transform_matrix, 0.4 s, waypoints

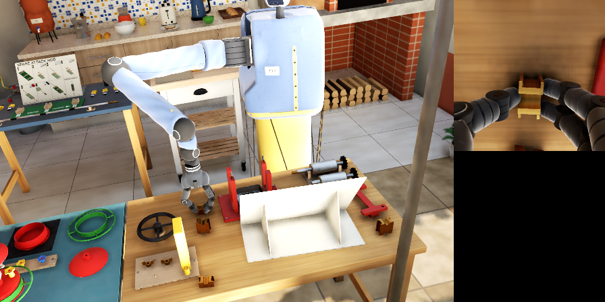R 664 -385 23, 9 3 -100, -20 98 1, 22, tips 0 -22 176, 15 22 177, -15 22 178. Base. Camera 1887 -82 1039, -85 -11 -52, -7 99 -11
matrix: -0.976 -0.197 0.088 0.664 -0.195 0.980 0.026 -0.385 -0.092 0.009 -0.996 0.023; gripper: 0.022; thumb: 0.000 -0.022 0.176; index: 0.015 0.022 0.177; middle: -0.015 0.022 0.178
base: 0.000 0.000 0.000

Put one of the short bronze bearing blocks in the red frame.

matrix: -0.976 -0.197 0.090 0.664 -0.196 0.980 0.025 -0.384 -0.093 0.007 -0.996 0.050; gripper: 0.007; thumb: 0.000 0.001 0.166; index: 0.015 0.004 0.171; middle: -0.015 0.003 0.171
